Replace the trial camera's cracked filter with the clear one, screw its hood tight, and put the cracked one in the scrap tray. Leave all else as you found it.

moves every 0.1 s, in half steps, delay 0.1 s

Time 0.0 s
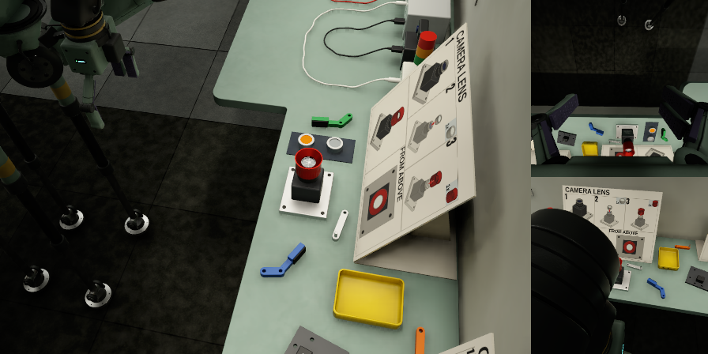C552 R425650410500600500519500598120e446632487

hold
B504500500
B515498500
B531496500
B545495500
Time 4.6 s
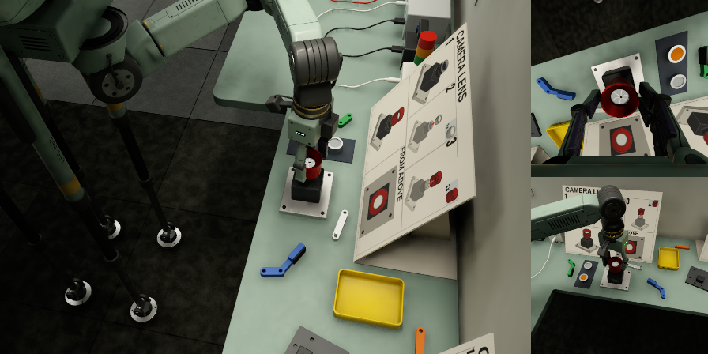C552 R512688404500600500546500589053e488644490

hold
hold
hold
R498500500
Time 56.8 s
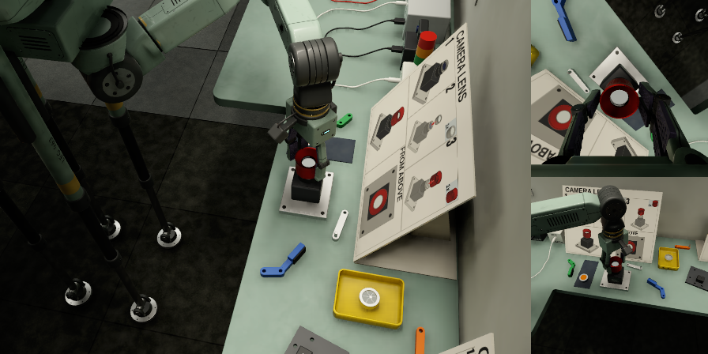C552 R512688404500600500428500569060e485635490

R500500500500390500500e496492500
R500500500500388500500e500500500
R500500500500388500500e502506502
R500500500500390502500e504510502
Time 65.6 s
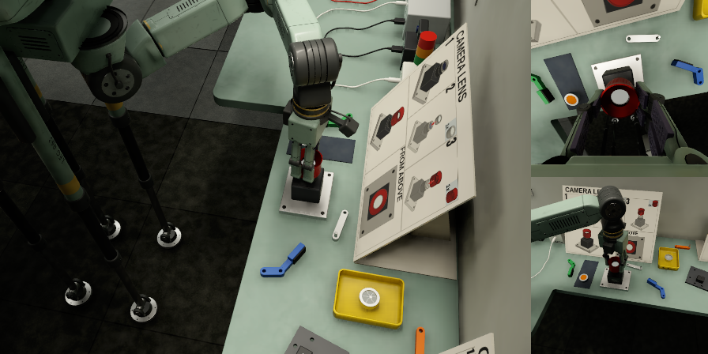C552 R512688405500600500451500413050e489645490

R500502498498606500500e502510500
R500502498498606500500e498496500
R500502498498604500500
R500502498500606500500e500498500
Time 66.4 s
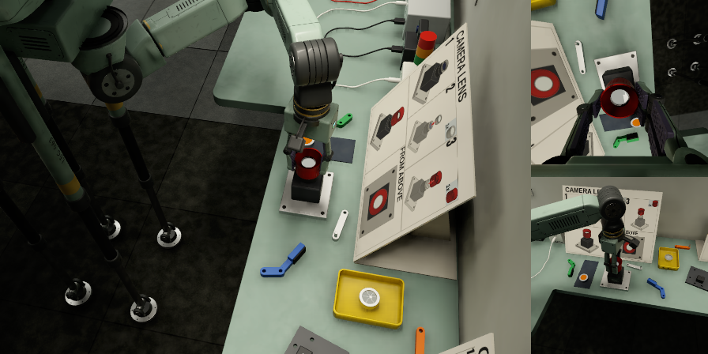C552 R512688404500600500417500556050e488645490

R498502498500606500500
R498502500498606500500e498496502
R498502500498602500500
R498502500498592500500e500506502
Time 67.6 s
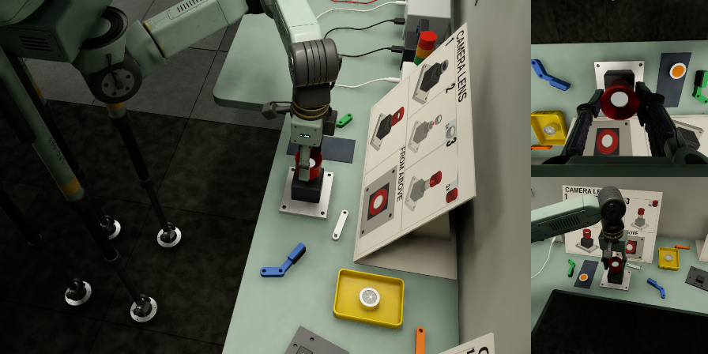C552 R511688404499600500527500596049e488644490

R504500498500516500500
hold
hold
R504500498498506498514
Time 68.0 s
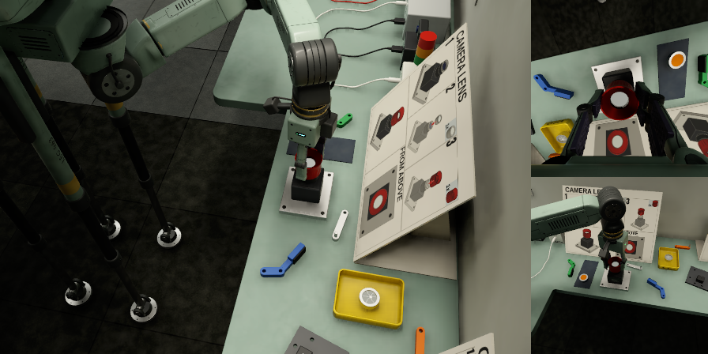C552 R511688405500600500540500592049e488643490

R504500498498506498513
R504500498500504500500
hold
hold
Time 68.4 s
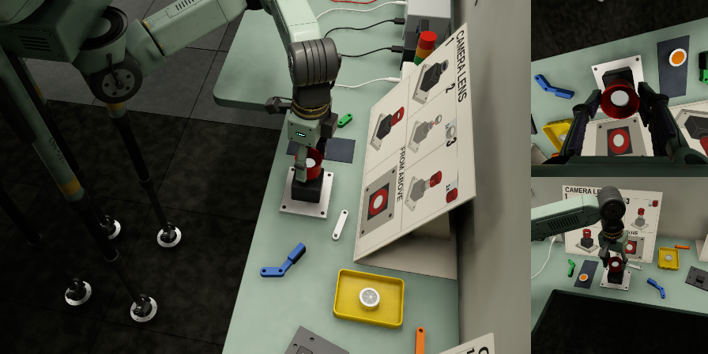C552 R512688404500600500542500591062e488643490

R500500500
R500494500500500500516
R500482500
R498460500500500500526
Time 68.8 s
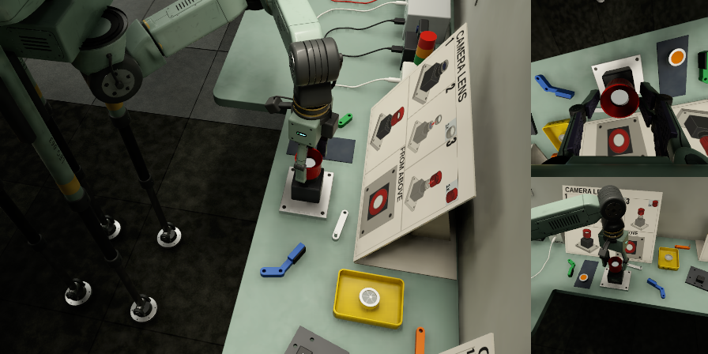C552 R512688404500600500542500591066e488643490

R496436502
R484420506500500500525
R460412514
R444422522500500500519
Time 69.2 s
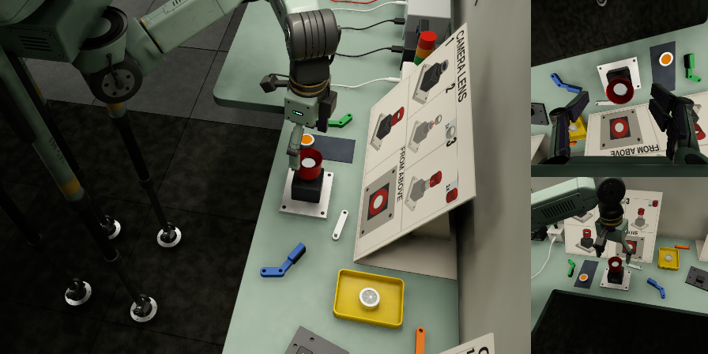C552 R508671406500600500542500591102e485635489

R436440525
R446466522500500500514
R462480514
R478492508
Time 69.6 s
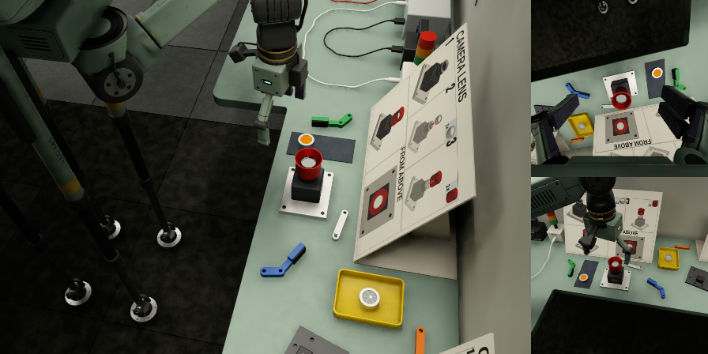C552 R497662410501600499542500591120e481631494

R492498504
hold
R500500500
hold
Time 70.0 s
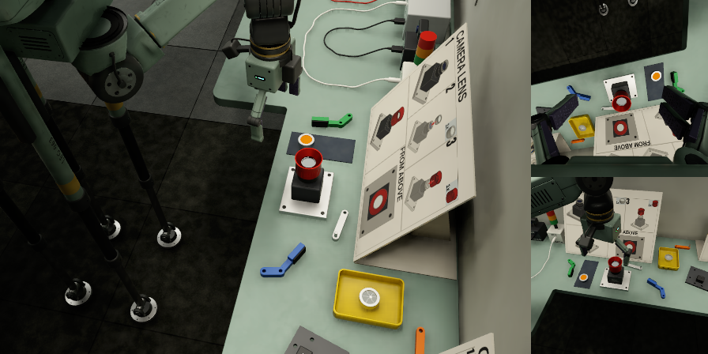C552 R496661410501600500542500591120e480630494

hold
hold
hold
hold
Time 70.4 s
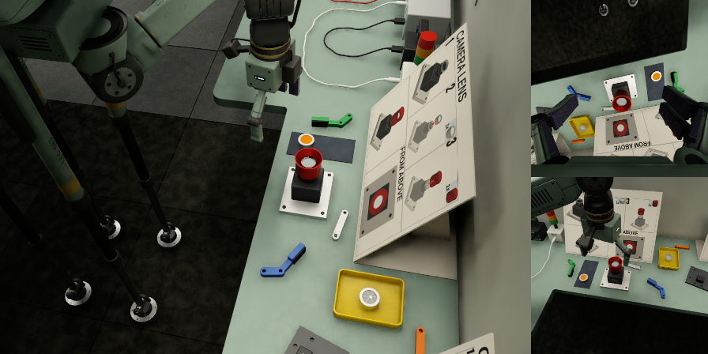C552 R495661410500600500542500591120e480630494

hold
hold
hold
hold
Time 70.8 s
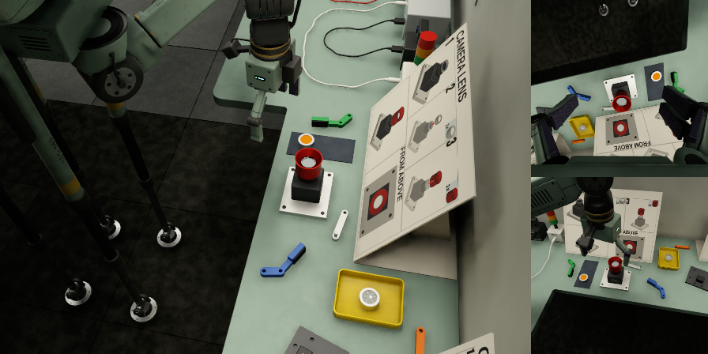C552 R495661410500600500542500591120e480630494

done
